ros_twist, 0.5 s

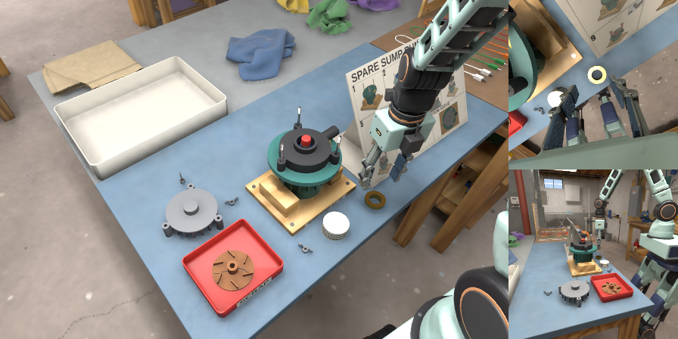R 363 -185 108, 1 0 -100, -23 -97 0, 66. Base. Camera 65 292 724, 57 -30 -76, -50 -87 -3

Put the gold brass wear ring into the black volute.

twist: {linear: {x: -0.002, y: -0.015, z: -0.095}, angular: {x: 0.00, y: 0.00, z: 0.00}}
gripper: {position: 0.066}
cmd_vel: {linear: {x: 0.000, y: 0.000}, angular: {z: 0.000}}
